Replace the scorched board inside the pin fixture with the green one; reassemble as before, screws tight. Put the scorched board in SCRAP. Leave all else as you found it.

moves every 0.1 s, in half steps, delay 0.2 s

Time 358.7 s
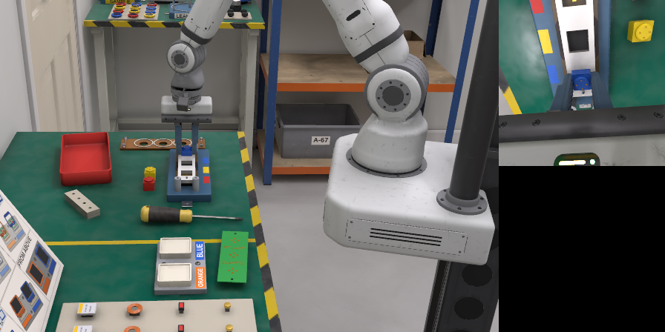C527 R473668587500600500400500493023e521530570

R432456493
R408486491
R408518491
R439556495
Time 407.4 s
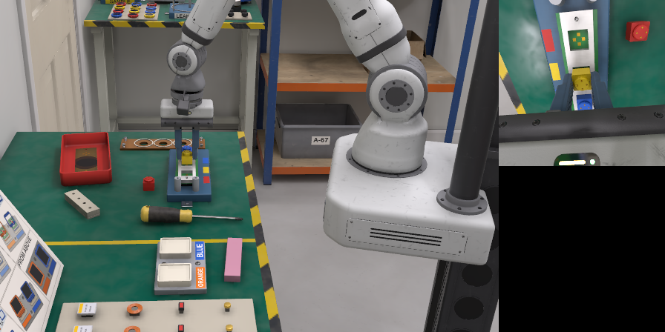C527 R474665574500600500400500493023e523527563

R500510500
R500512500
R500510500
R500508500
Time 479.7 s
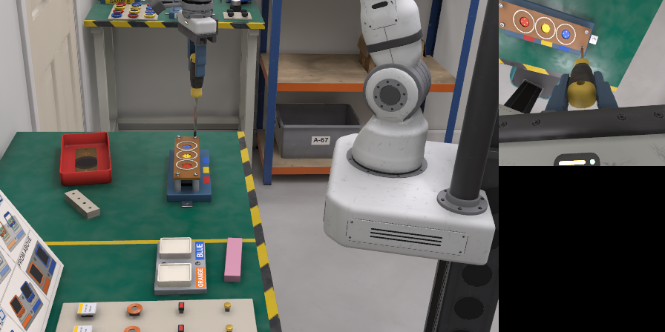C527 R477624598500600500467500594031e549515564

R500492500500520500500
R501490502500458500500
R501492502500410500500
R500496503500388500500
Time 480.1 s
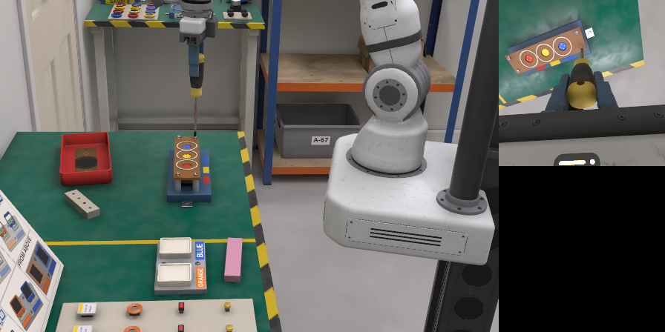C527 R477623598500600500517500599031e549515564

R498500504500384500500
R498500504500384500500
R498500501500384500500
R498500501503384500500
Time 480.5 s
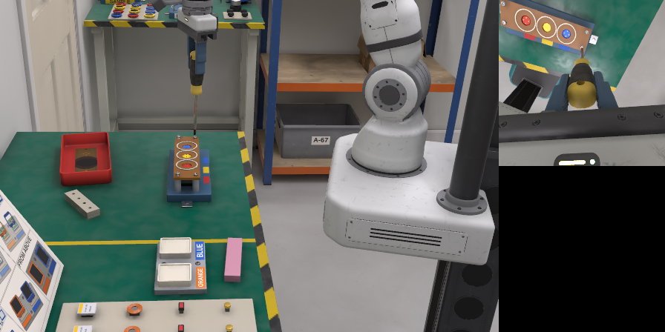C527 R477623598500600500446500584031e549515564

R498500501503384500500
R497498500500384500500
R497500500499382498500
R496500501500382500500
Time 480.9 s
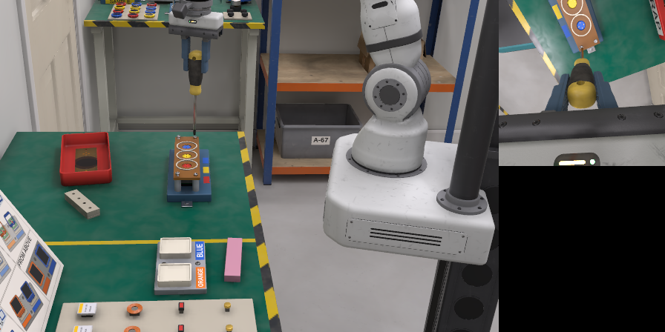C527 R477623599500600501401500515031e549515564

R496500498502384499500
R498498497502384499500
R498498497500384500500
R499498498500384500500
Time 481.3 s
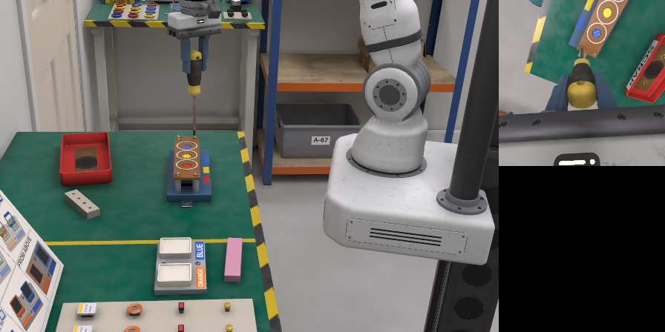C527 R476623599500600500424500434031e548515564

R500500497500384500500
R500500497500382500500
R500500497501382502500
R500500497503384500500
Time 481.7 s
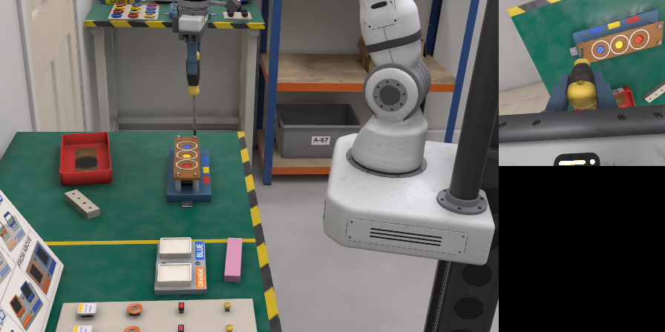C527 R476623598500600500500500400031e548515564

R503500498502384499500
R503502498502384499500
R503504498500390500500
R502508499500430500500
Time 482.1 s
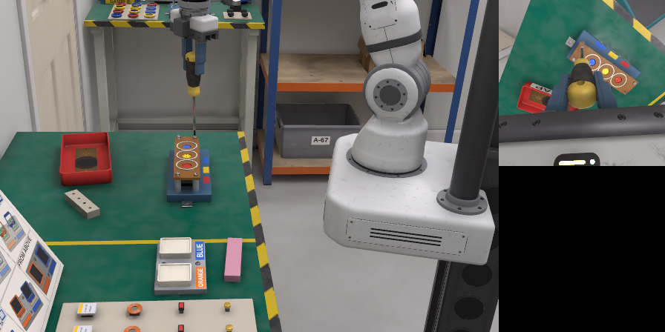C527 R476623597500600500576500435031e548515563

R502510499500474500500
R500508500
hold
hold
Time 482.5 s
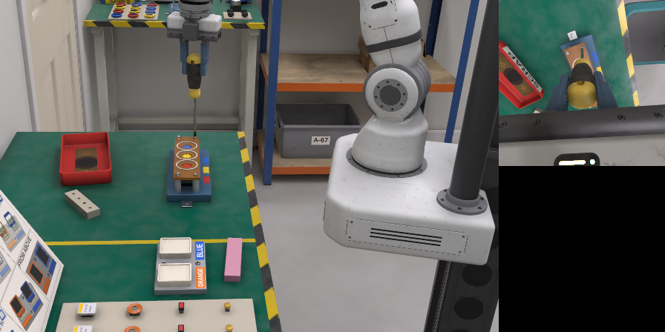C527 R476624597500600500598500482031e548515564

R500506500498548501500
R498506501498596501500
R497506502498618501500
R497506502497620500500
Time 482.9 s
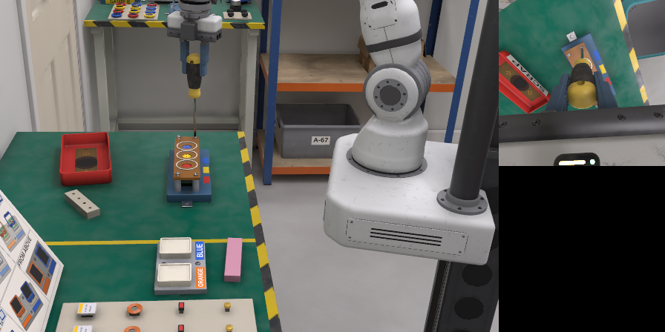C527 R476624597500600500592500461031e548515564

R500506503498620501500
R500506503498618501500
R500506503498618501500
R500506503498620501500
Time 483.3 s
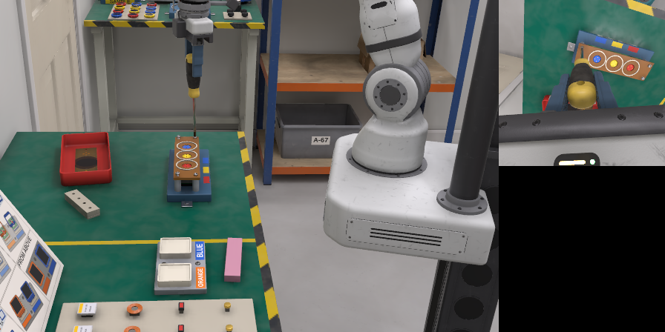C527 R476624598500600500530500405031e548515564

R500506503498620501500
R501506502498620501500
R501506502498620501500
R501506502498618501500
